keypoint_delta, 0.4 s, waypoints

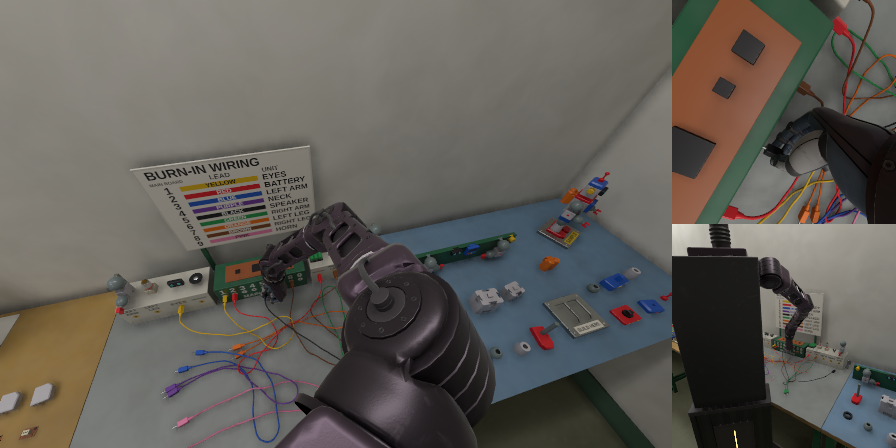R -229 743 393, -72 68 -8, 69 73 1, 6, tips 13 30 105, 21 48 106, 5 49 105, -9 36 47, -18 35 42. Base. Head -60 46. Camera 794, 0 72 69, 100 0 0

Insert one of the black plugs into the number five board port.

R498499508503504500495495500t506518493i496486494m500495498r500500500l500500500 B500500500 E501500
